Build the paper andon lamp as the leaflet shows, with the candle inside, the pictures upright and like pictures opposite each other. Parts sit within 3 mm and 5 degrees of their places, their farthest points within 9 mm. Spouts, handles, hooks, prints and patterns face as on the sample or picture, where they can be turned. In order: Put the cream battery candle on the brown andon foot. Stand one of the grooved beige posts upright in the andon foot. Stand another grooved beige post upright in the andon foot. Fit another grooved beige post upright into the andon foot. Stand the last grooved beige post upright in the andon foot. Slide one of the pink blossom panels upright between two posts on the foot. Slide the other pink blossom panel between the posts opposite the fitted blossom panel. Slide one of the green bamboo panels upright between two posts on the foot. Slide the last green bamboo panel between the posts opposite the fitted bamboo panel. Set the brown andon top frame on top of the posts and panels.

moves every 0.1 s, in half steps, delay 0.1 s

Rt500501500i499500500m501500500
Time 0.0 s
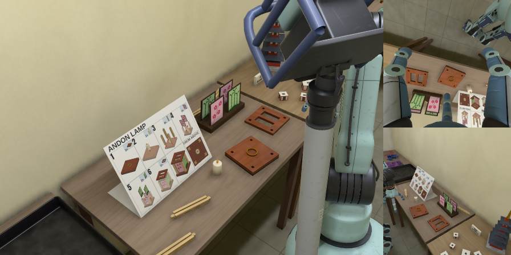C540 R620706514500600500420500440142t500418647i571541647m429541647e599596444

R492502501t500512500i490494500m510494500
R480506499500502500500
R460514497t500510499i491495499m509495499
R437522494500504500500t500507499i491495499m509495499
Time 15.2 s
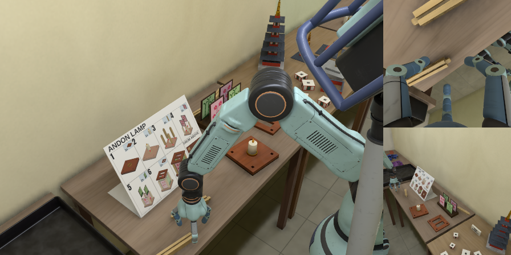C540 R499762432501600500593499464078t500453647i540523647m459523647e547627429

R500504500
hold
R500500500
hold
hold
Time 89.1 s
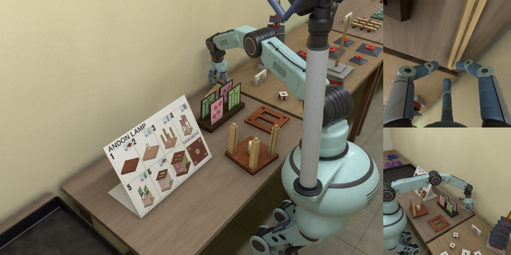C540 R531764662513597523438490577040t500472646i524514646m476514646e563672578

R497538514508518501500
R498528504t500498501
R500514500m499501501
hold
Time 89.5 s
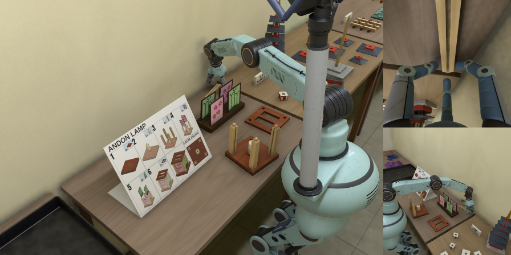C540 R531771665515596525447486584041t500471646i525514646m475514646e563680579

hold
hold
Rt500505500i491495501m505497500
hold
Rt500505500i495498500m505497500
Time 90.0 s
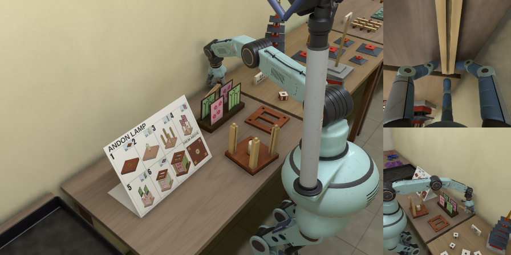C540 R531771665515596526447486583036t500474647i522512647m477513647e563680579

Rt500505500i497498499m505497500
Rt500505500m505497500
Rt500503499i494496498m505497498
Ri493496498
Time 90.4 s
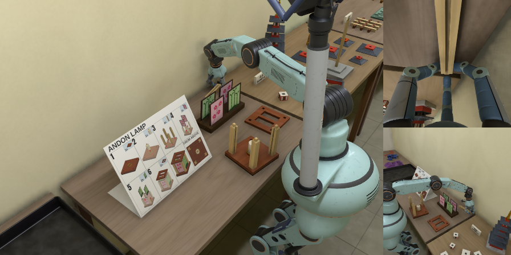C540 R531771665515596526447486583025t500479647i518510647m483510647e563680579

Rt500504498i493495498m503498498
hold
hold
R498492500t500504499i497496498m501500500
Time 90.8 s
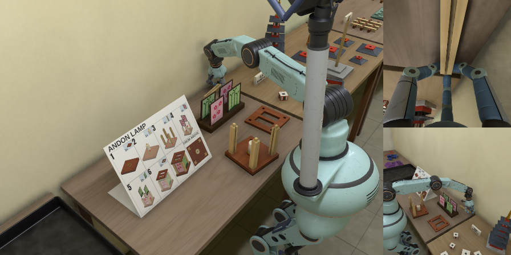C540 R531771665515596526447486583022t500478647i515510647m485508645e563680579

R498482498496500502500m500500501
R498466494494500504500t500503499
R495452490492500505500i498496499
R491438481488500505500
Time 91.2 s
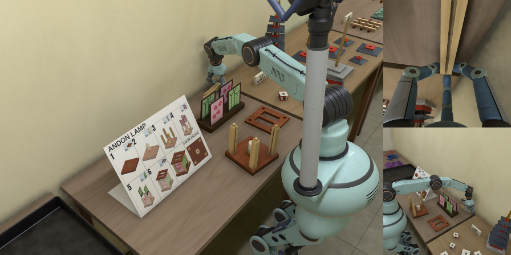C540 R530766664513596523447487584022t500478647i515510647m485509646e563674579

R484432473486500507500
R479428463486500507500m499500500
R477434455486500507500
R472442448486500507500
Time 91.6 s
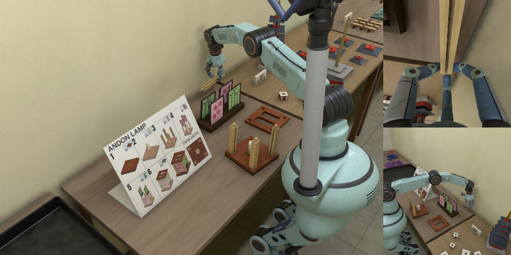C540 R526751657508599514447492585023t500478647i516509647m484509646e563662576

R468448442486500507500
R468452440486500507500m501500499
R470456442488500505500
R475462452490500505500
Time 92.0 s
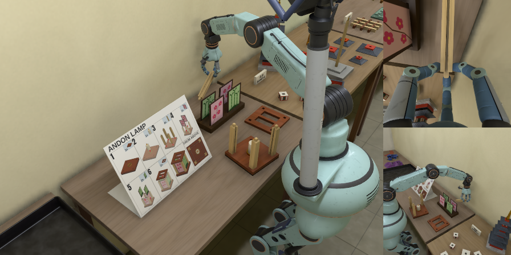C540 R519740644503600505448497585023t500478647i516509647m484509646e562650570

R479466463492500503500
R486474477494500502500
R493484486
R497492492
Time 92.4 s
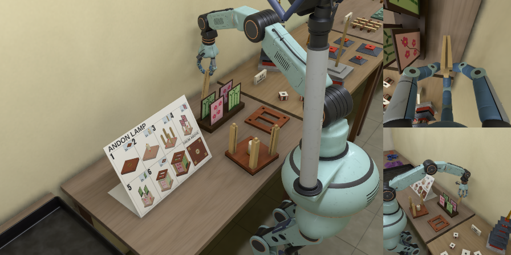C540 R515733637500600501448500585023t500478647i516509647m484509645e562645568

R498498496498500500500
hold
R500500502
R500498500t500504498i495495497m502499499
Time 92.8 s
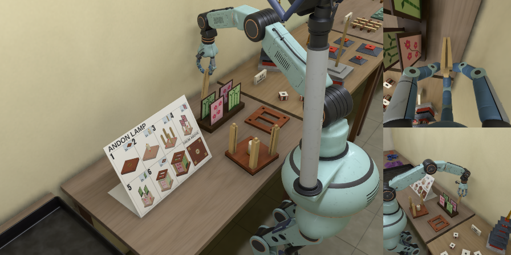C540 R515733636500600500448500585023t500478647i516509647m484509645e562645568

R500488496t500506498i492493496m504498499
R495476490
R482462467t500506498m503498499
R468452442498500498500m502499499
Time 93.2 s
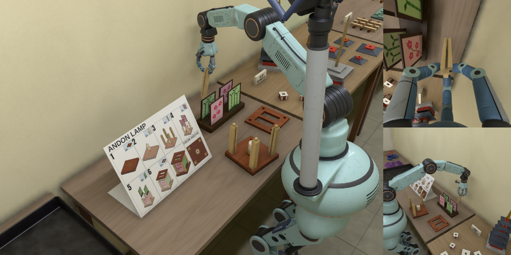C540 R514729634500600500448500585019t500479647i514510647m488507644e561641565

R461444423i495492496
R456438413496500498500
R453434407496500498500
R457438405496500496500
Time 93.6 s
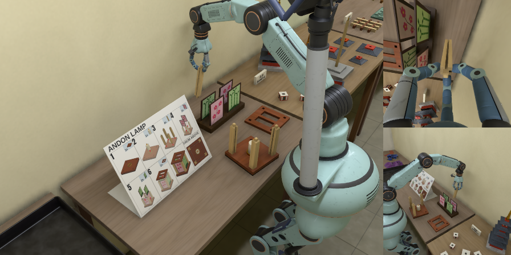C540 R505716617501600498448502585018t500479647i513510646m489506644e559630554

R465442398496500496500i496491497
R478452391496500496500
R504474391496500496500
R528492390494500498500
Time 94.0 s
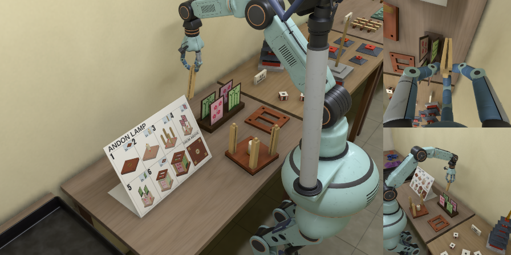C540 R499705594504600496448505585018t500478647i514509647m489506644e561618540

R553514402496500498500
R572534417
R588548442500500500500
R598554461502500504500
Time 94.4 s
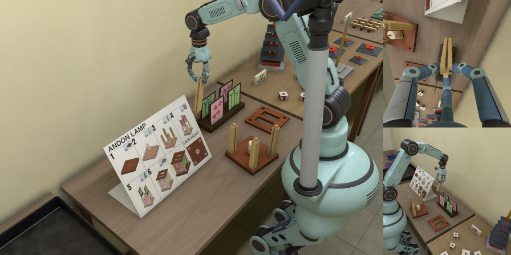C540 R512710573505600495448507585018t500478647i514509647m489506644e572606530

R591552482504500506500
R580548496506500504500
R554534504504500502500
R534520504502500502500
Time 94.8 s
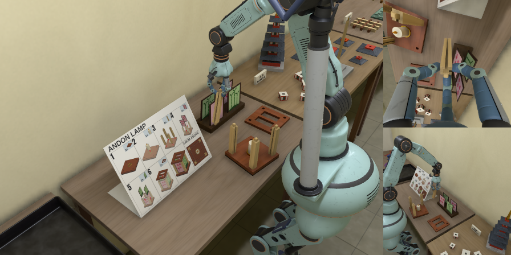C540 R530721570501600499447501585018t500478647i514509647m489506644e579602527

R516510503
hold
R500500500
hold
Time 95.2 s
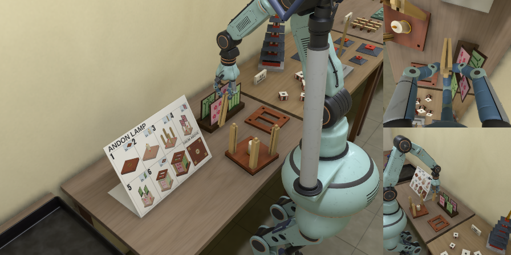C540 R534723571500600499447501585018t500478647i514509647m489506644e580602527

B499499500
B493496500
B481490500
B468483500
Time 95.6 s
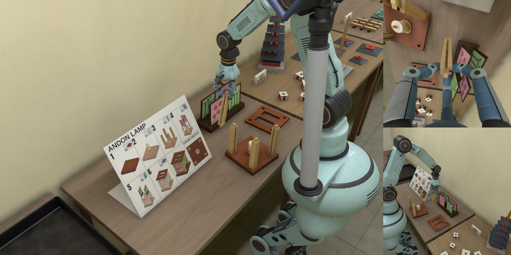C540 R535723570501600499447501585018t500478647i514509647m489506644e584602526

B458477500
B452473500
B450472499
B453474499
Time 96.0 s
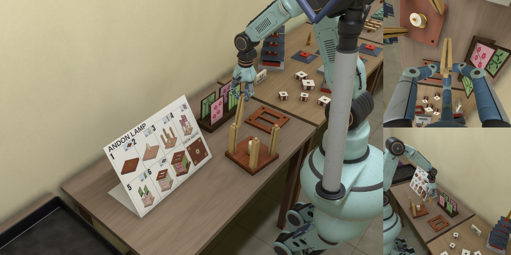C540 R557723566500600499447501585018t500478647i514509647m489506644e607602521

B458477500
B468483500
B481490500
B493496500
